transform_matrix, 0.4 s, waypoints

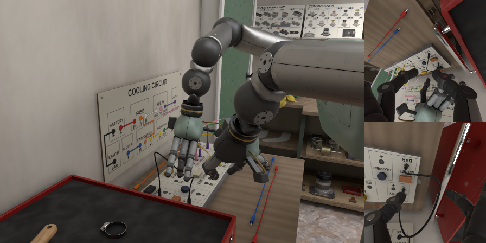R 525 37 188, 14 11 -98, 6 99 12, 72, tips 0 -46 145, 23 101 130, 0 44 146, -23 103 129. L 420 158 237, 17 -52 -84, 89 44 -9, 24, tips 0 22 145, 23 -102 129, 0 -20 147, -23 -102 130. Base. Camera 463 770 544, 8 -95 -29, -100 -9 1
right matrix: -0.989 0.055 0.136 0.525 0.070 0.992 0.109 0.037 -0.128 0.117 -0.985 0.188; gripper: 0.072; thumb: 0.000 -0.046 0.145; index: 0.023 0.101 0.130; middle: 0.000 0.044 0.146; ring: -0.023 0.103 0.129
left matrix: -0.418 0.892 0.171 0.420 0.730 0.442 -0.522 0.158 -0.541 -0.093 -0.836 0.237; gripper: 0.024; thumb: 0.000 0.022 0.145; index: 0.023 -0.102 0.129; middle: 0.000 -0.020 0.147; ring: -0.023 -0.102 0.130
base: 0.000 0.000 0.000

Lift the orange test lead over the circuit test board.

right matrix: -0.982 0.033 0.188 0.525 0.052 0.994 0.094 0.037 -0.184 0.102 -0.978 0.244; index: 0.023 0.103 0.128; ring: -0.023 0.104 0.128
left matrix: -0.418 0.892 0.171 0.420 0.729 0.442 -0.522 0.159 -0.542 -0.094 -0.835 0.237; thumb: 0.000 0.021 0.145; index: 0.023 -0.101 0.130; middle: 0.000 -0.021 0.146; ring: -0.023 -0.103 0.130
